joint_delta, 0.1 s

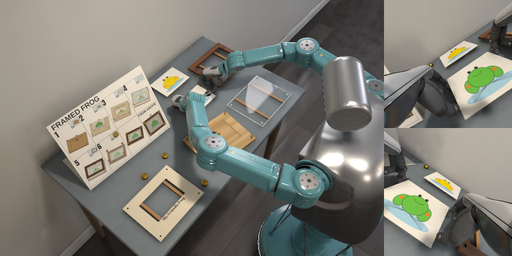R joints 103 18 -101 63 69 -48 61, 718 -80 20, 0 20 -98, 100 0 0, 30, tips 14 16 124, 15 78 125, 6 44 74. L joints 105 20 -106 65 72 -46 62, 717 94 20, 0 -19 -98, -100 -1 0, 29, tips 14 -17 124, 15 -78 125, 6 -43 74. Torso joints 190. Base. Camera 40 830 1234, 39 -46 -80, -77 -64 -1

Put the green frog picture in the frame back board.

R500496501498499499502500t501500500i500500500m500500500 L499496501497500499501499t501500500i500500500m500500500
